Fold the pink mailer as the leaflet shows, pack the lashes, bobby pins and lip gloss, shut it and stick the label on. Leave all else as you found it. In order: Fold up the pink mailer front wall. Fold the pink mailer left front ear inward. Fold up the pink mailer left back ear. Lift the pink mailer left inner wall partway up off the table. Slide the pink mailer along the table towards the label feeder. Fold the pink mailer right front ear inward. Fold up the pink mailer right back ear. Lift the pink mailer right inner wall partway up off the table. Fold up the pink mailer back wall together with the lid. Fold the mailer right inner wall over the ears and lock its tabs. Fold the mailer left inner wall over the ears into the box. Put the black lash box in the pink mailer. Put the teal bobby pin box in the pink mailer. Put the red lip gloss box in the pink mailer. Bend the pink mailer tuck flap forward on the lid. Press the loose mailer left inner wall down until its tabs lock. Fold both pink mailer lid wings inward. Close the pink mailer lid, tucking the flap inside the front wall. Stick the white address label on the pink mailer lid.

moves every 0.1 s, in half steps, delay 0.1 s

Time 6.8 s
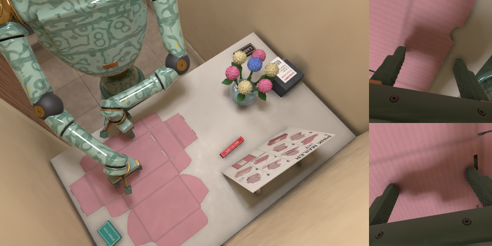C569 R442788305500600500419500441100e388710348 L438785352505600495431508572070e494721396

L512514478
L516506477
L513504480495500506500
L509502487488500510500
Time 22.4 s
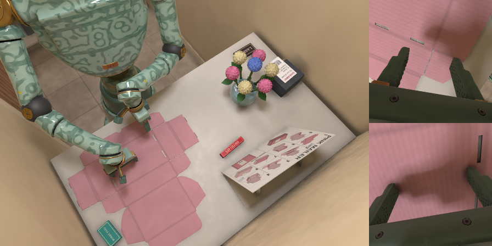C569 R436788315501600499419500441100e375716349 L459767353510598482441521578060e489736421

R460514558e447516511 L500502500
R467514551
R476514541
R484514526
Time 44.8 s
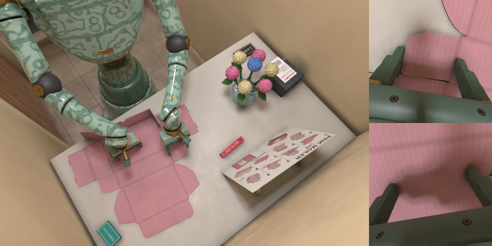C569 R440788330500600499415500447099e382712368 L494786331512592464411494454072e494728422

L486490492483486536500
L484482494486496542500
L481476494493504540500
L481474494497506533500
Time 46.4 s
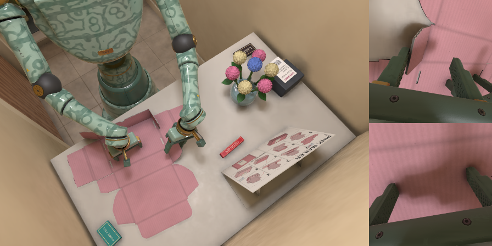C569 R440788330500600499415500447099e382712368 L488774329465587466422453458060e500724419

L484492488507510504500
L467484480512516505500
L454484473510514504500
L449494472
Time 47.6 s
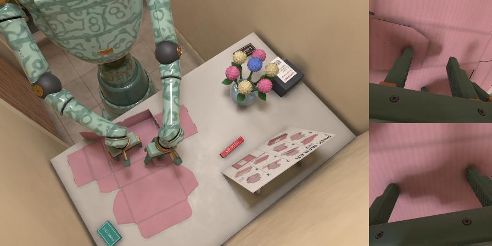C569 R440788330500600499415500447099e382712368 L467781318460588475420453462050e485713402

hold
hold
L517478505507500487500
L534452513513500474500
L553448522516500468500
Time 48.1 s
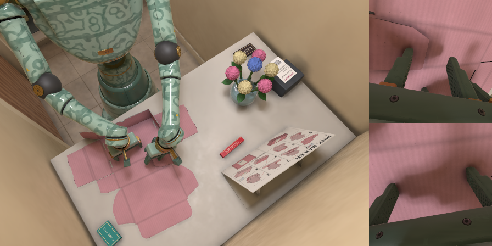C569 R440788330500600499415500447099e382712368 L467780319463590477419456462050e486714402

L566458529517500470500
L569454531513502480500
L565442533510506490500e547502519
L570456545507506493500e554510533
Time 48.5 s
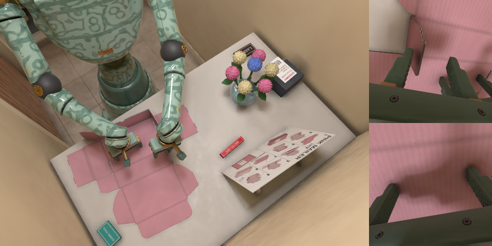C569 R440788330500600499415500447099e382712368 L479769324481597486412477459050e491714404

L574478558505506494504
L573500568505506494500
L566516572505506494507
L548534577505506494500
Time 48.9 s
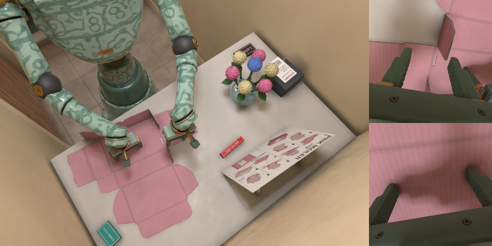C569 R440788330500600499415500447099e382712368 L493763336485598490409482462054e502718413

L527548582505506494507
L512556582505506494500
L507560580505506494500
L507558578507506495500
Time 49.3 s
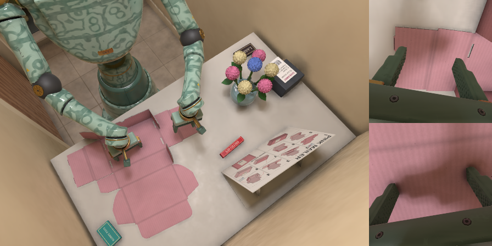C569 R440788330500600499415500447099e382712368 L500772353489599493407488465068e508725428

L506556573507506495500
L503536547
L501514517501502499503
hold
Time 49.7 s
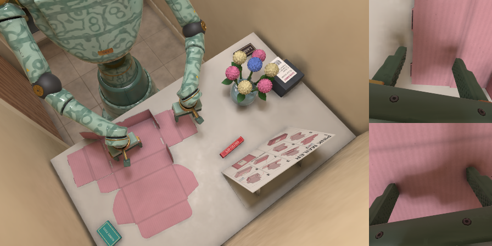C569 R440788330500600499415500447099e382712368 L500782367492600497405492469068e510729440

hold
hold
hold
L503516494501498501500
L501530493
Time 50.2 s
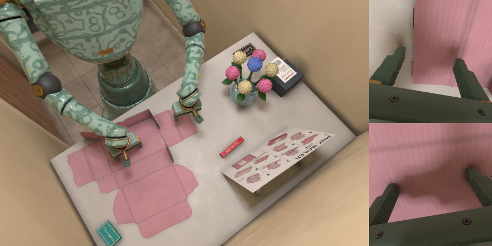C569 R440788330500600499415500447099e382712368 L501782367493600497405492469071e510729441

L494530492
L490520490
L483512489
L475510485
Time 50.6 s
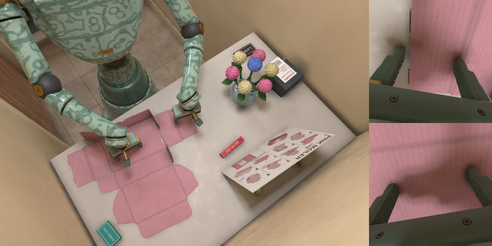C569 R440788330500600499415500447099e382712368 L500787366493600498406493468071e508729439

L475510485493502502500
L481508488483500501500
L487506491472500498497
L487506491465500497500
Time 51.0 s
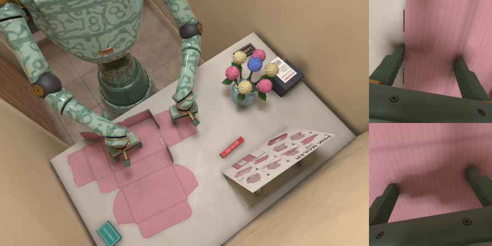C569 R440788330500600499415500447099e382712368 L498787365498600494406496467073e507730440

L485504489469498498500
L485506489475498501500
L485506489479496502500
L484506488479494502500
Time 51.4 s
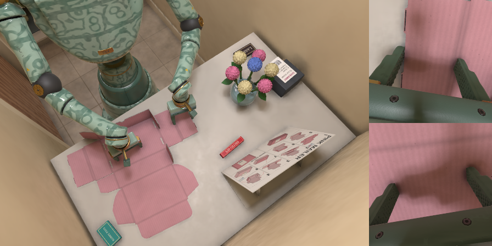C569 R440788330500600499415500447099e382712368 L498787365505597475406496466072e507732450

L485506486483484503500
L487504482485474508500
L488502483485472519500
L488496486483480530500
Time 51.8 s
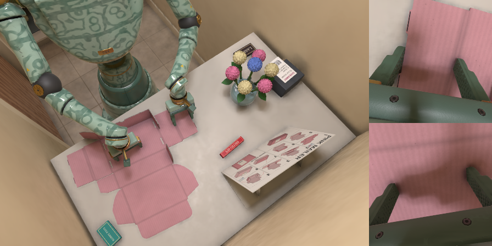C569 R440788330500600499415500447099e382712368 L499786364512593465410495456072e505734454

L487488491483492542500
L483480492486500544500
L481478491493506537500
R498502496500500500500 L508506500502500489500
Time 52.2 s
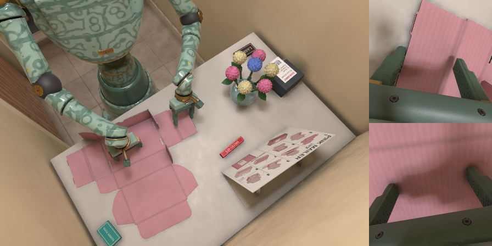C569 R440788330500600500415500447100e382713368 L498784363495590457418472450070e508733458

hold
hold
hold
L500500500
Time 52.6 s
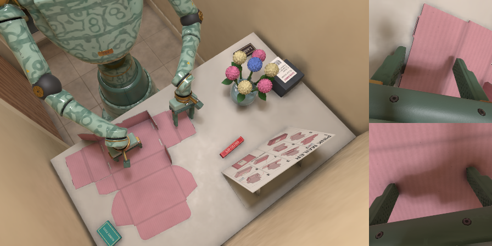C569 R440788329500600500415500447100e382712368 L499784363500591458416477450070e507733458

R500498500 L500498500504502501500
R500492500 L502496504514508499500
R494486497500504500500 L503492506523514499500
R477488487500516500500 L503490508527518500500
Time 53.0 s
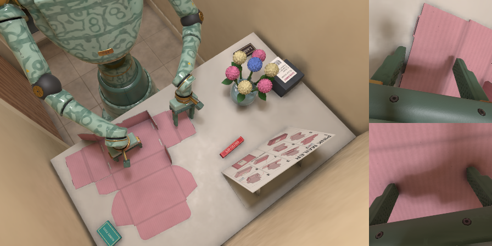C569 R440787329500600500416500447100e382712368 L499784363499592462416479451070e508732456

R467502480500522500500 L503490508527520500500
R475522485500516500500 L503492508527520500500
R491532495 L503496511528520502500
R500522500 L505502513528518505500
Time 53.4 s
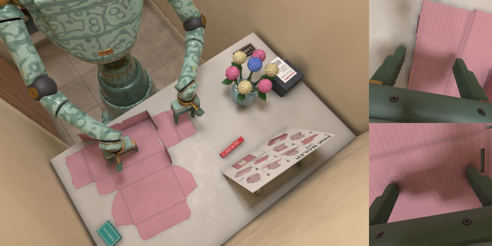C569 R435788326500600500410500457100e378713367 L500782365495598480409488460070e511730448

L506504508524516503500
L503504500514510502500
L501502499
hold
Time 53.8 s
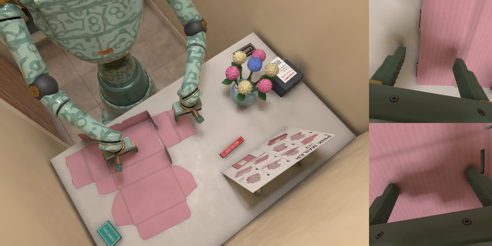C569 R435788326500600500410500457100e379712367 L500782367492600497406491468070e511728440

hold
hold
L494516492501500499500
L487530485
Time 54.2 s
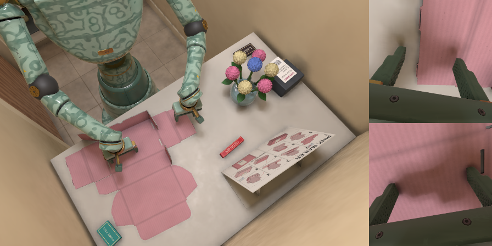C569 R435788326500600500410500457100e380712367 L501782367492600497406491468070e511728440

L484530485501500499500
L484522488
L483512489
L475510485499500501500
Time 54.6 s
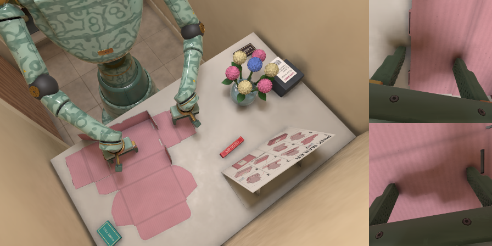C569 R435788326500600500410500457100e380712367 L498787365493600498406493468070e508729438

L475510485493500502500
L483508489484500499500
L486506492472500498500
L486506492465500497500
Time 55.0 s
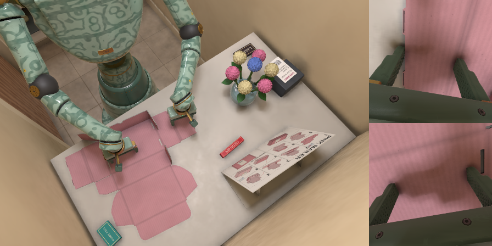C569 R435788326500600500410500457100e380712367 L497787364498600494406496467072e507730438

L484504491469498498500
L485506489476496500500
L485506489479496502500
L485506489479494502500
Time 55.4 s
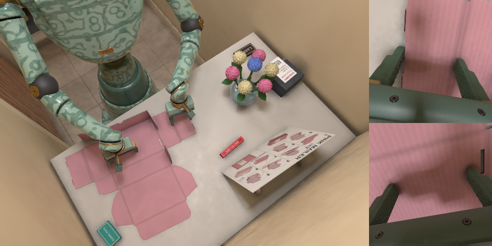C569 R435788326500600500410500457100e379712367 L496787364506596473406496465072e508732450

L485506486483482503500
L487506485486472506500
L487502485487474517500
L487496488483482530500
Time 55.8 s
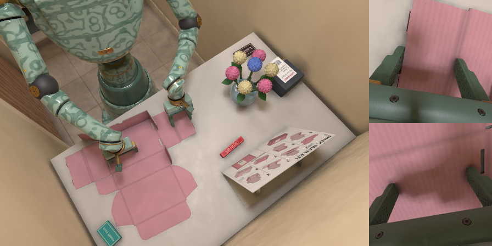C569 R435788326500600500410500457100e379712367 L497786363513593465411495455072e505734452

L487488491485492540500
L486482492487500543500
L486478492493504537500
L484476491497506530500
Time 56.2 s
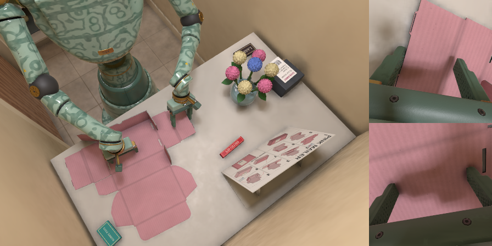C569 R436788326500600500410500457099e379712367 L497784362497590458417474450071e508732457

L484478491500508524500
R500502497500500500500 L506506500500498494500
L507514501
hold
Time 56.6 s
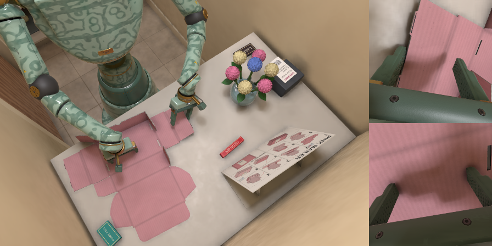C569 R435788326499600500410500457100e380712367 L496781362486589457420464452070e511731457

hold
hold
R499510501 L502498504511508497500
R499516501 L505496507522514493500
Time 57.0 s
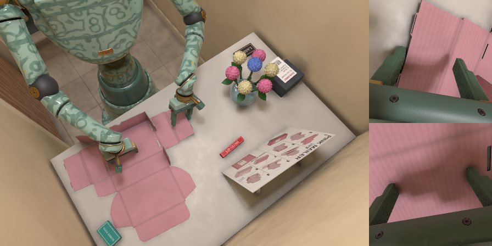C569 R436788326500600500410500457100e380712367 L496782362489590457419467451070e510731457

R499518501 L509496508528518490500
L509500508529520492500
L509502508528520493500
L506504508527520495500
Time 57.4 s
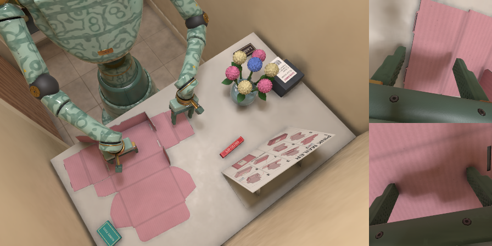C569 R436788326500600500410500457100e380712367 L497781364490596474412480457070e513729449

L507506507530520495500
L506506505528518496500
L503504503517512497500
hold
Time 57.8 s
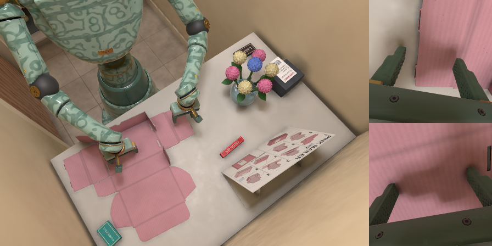C569 R436788326500600500410500457100e380712367 L498782365492600495406491466070e513726440

hold
hold
hold
hold
L495516493501498501500
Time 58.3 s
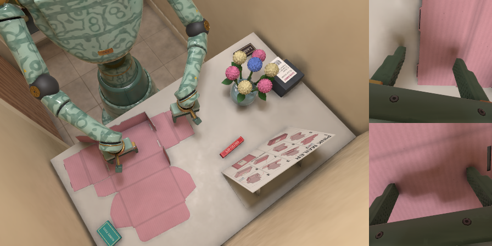C569 R436788326500600500410500457100e380712367 L499782366493600497406492468070e513726438

L487530488501496501500
L484530488
L485520489
L483510487
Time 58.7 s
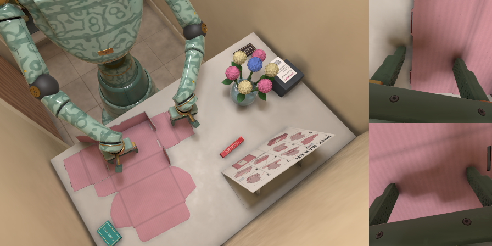C569 R436788326500600500410500457100e380712367 L496787364492600498406492466070e510727437

L475510485499500501500
L475508485492500500500
L481508488483500501500
L487506491472500498500
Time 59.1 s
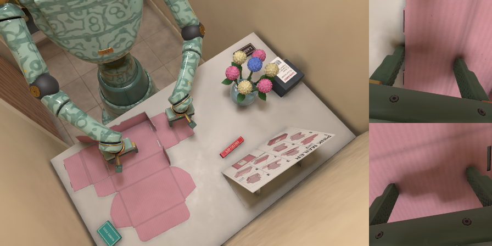C569 R436788326500600500410500457100e380712367 L494787363497600496406496465072e508728436

L487504491466500496500
L487504491467498497500
L487504491473498500500
L487506491479496502500
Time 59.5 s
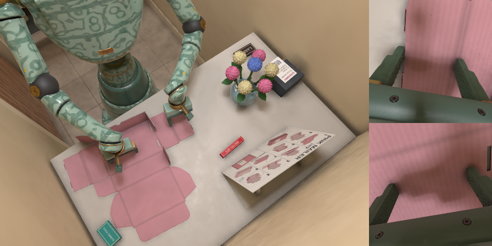C569 R436788326500600500410500457100e380712367 L494787363505597476407495465072e510730445

L485506489482494502500
L488506486485482502500
L488504483486472506500
L490500485484474518500
